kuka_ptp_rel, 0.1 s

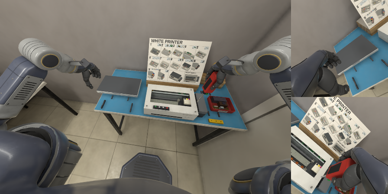R joints 62 84 -61 108 72 -89 32, 486 -251 1095, -1 0 -100, 99 13 -1, 36, tips 15 19 125, 21 70 126, 4 71 126, -13 71 122, -28 65 109. L joints 81 81 -64 115 74 -85 28, 439 331 1073, 0 0 -100, -100 0 0, 65, tips 15 -7 124, 21 -86 126, 3 -87 125, -12 -87 122, -27 -88 109. Torso joints 578. Base. Camera 107 11 1431, 59 9 -80, 15 -99 0

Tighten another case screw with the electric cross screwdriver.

R: PTP_REL {A1 1.97, A2 -1.11, A3 -0.70, A4 3.84, A5 -1.03, A6 -0.73, A7 2.94}
R: GRIP(21.5)
L: PTP_REL {A1 -0.10, A2 0.14, A3 0.11, A4 -0.11, A5 0.12, A6 -0.08, A7 0.02}
L: GRIP(65.0)
SET_torso({t1 -1.0})
